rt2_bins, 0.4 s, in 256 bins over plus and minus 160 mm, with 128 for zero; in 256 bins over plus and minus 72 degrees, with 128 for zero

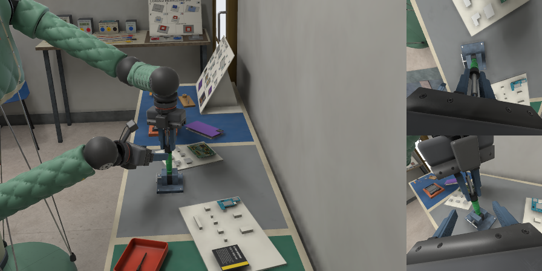R 703 -297 143, 54 76 -37, 81 -58 0, 80. L 741 -244 141, 0 0 -100, 96 -28 0, 22. Base. Camera 902 -1485 743, -4 91 -42, 100 3 -2

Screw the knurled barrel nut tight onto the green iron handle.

0 128 128 128 128 128 128 69 128 128 128 128 128 59 255 128 128 128
